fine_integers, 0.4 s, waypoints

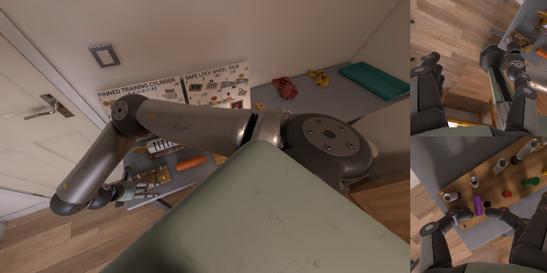R 443 84 14, 21 -27 -94, -72 -69 4, 21, tips 0 -20 128, 23 103 129, 0 18 130, -23 103 129. L 454 322 430, 0 0 -100, 0 -100 0, 126, tips 0 76 145, 23 -74 147, 0 -74 147, -23 -74 147. Base. Head -41 56. Camera 108 -44 692, 42 -37 -83, -66 -75 0
44341,8410,1416,27032,-11368,4595,2068,0,-2037,12838,2303,10254,12920,0,1801,13030,-2303,10282,12876,45392,32226,42981,31415,5,-34,12610,0,7574,14486,2303,-7404,14655,0,-7404,14655,-2303,-7405,14655,0,0,0,-7222,9718

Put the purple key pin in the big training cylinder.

44370,8429,1426,27027,-11367,4592,709,0,-1401,12841,2303,10255,12895,0,969,13035,-2303,10212,12863,45395,32237,42986,31426,5,-20,12610,0,7574,14486,2303,-7404,14655,0,-7404,14655,-2303,-7405,14655,3,-3,0,-7219,9714
